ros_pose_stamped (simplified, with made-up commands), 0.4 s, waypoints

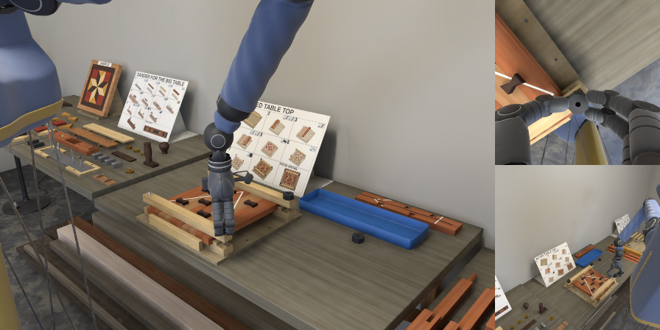R 260 -555 89, 0 -1 -100, -91 -42 0, 24, tips 0 -24 157, 15 22 160, -15 22 160. Base. Camera -776 -992 724, 88 31 -37, 32 -95 -2
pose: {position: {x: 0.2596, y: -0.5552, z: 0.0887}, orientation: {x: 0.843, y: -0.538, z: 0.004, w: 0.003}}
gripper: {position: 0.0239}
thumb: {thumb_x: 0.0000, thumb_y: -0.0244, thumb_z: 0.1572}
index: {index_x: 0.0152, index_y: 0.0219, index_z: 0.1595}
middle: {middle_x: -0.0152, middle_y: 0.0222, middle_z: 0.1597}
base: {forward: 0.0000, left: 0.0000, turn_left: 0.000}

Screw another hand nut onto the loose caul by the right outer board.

pose: {position: {x: 0.2595, y: -0.5568, z: 0.0883}, orientation: {x: 0.590, y: -0.807, z: 0.006, w: -0.001}}
gripper: {position: 0.0089}
thumb: {thumb_x: 0.0000, thumb_y: -0.0100, thumb_z: 0.1497}
index: {index_x: 0.0152, index_y: 0.0080, index_z: 0.1530}
middle: {middle_x: -0.0152, middle_y: 0.0078, middle_z: 0.1522}
base: {forward: 0.0000, left: -0.0001, turn_left: 0.000}
